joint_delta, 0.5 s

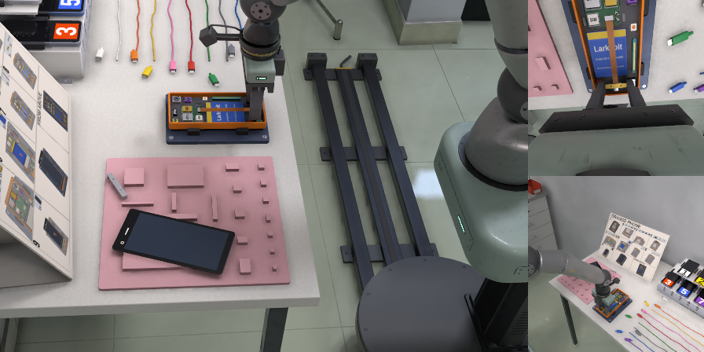R joints 16 24 2 113 -2 43 -13, 488 -114 33, 0 0 -100, 0 -100 0, 39. Torso joints 415. Camera 645 897 918, -13 -68 -72, -99 10 8

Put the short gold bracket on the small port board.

R500497500499500504500503
